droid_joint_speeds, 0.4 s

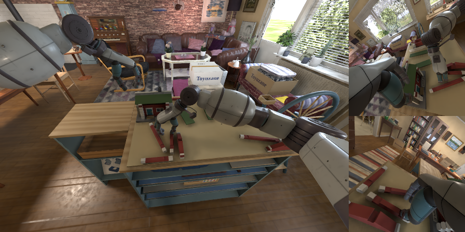R joints 88 40 -70 106 87 -64 -29, 650 -14 906, 0 0 -100, 7 100 0, 31, tips 21 32 153, 29 83 154, 6 83 154. L joints 112 49 -72 97 97 -69 -13, 760 149 1139, 0 0 -100, -50 87 0, 31, tips 21 -32 153, 30 -83 155, 6 -83 155. Torso joints 453. Base. Head -6 42. Camera 213 -9 1416, 74 -8 -67, -11 -99 0

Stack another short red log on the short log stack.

[-0.01, -0.01, 0.00, -0.03, 0.00, 0.00, -0.02, 0.74, 0.000, 0.000, 0.000, 0.000, 0.000, 0.000, 0.000, 0.000, 0.000, 0.00, 0.00, 0.00, -0.01, 0.00, 0.00, 0.00, 0.74, 0.000, 0.000, 0.000, 0.000, 0.000, 0.000, 0.000, 0.000, 0.000, 0.000, 0.000, 0.000, 0.000, 0.00, 0.00]
